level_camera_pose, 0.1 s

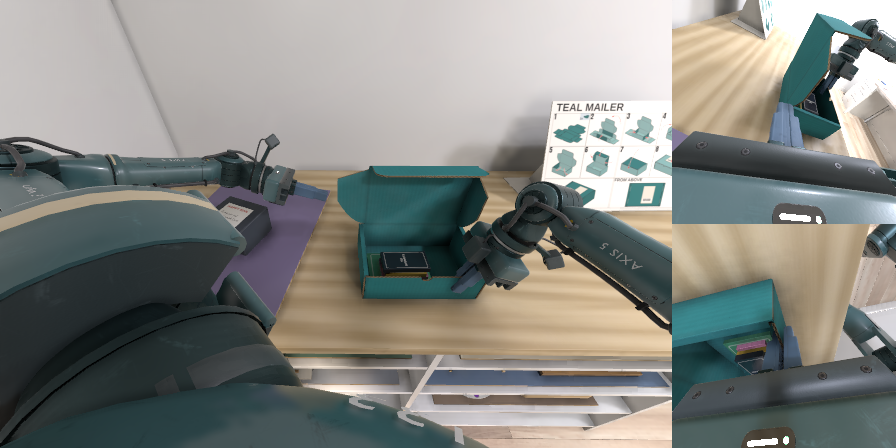R 239 423 303, -33 94 1, 0 1 -100, 3. L -32 338 488, 96 28 -5, 2 -22 -98, 0. Base. Head 47 41. Camera 474, 0 66 75, 100 0 0
R560606326467594501500501400003 L492585372596528495502478402000 B500500500 E500500

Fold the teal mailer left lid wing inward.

R560606326467594501500501400000 L501583371594535499499500400011
